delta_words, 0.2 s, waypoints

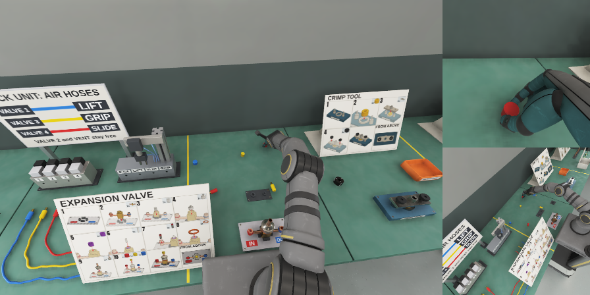R 234 725 715, -30 91 27, 67 0 74, 9, tips 13 25 104, 13 55 105, 5 37 60. Base. Camera 739, 0 72 69, 100 0 0

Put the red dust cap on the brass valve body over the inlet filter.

R close 9t500505499i501495498m500500497 B500500500
